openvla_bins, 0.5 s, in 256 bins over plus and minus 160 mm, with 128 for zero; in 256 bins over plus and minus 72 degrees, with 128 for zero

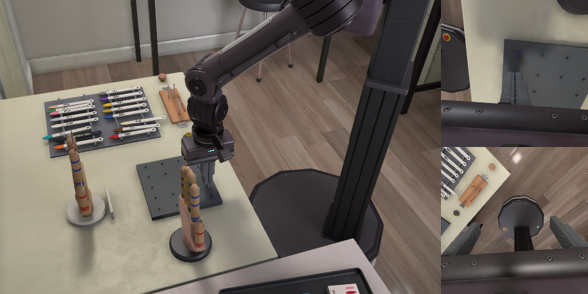R -48 -507 1315, -3 75 66, 37 -60 71, 110. L -31 73 1137, -3 75 66, -94 20 -27, 0. Base. Camera 1626, 3 -75 -66

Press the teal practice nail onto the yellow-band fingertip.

128 128 128 128 128 128 255 125 91 65 128 128 128 1 128 128 128
